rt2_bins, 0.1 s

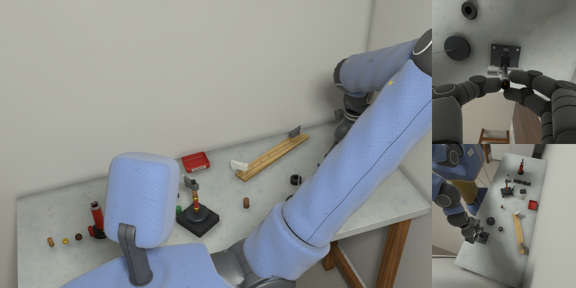R 439 -680 148, 0 0 -100, 1 -100 0, 5, tips 0 -14 159, 15 17 161, -15 10 160. Base. Camera -548 7 1211, 74 -21 -64, -32 -95 -5

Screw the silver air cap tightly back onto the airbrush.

0 128 128 128 128 128 126 252 128 130 127 128 126 127 128 129 127 128 128 128
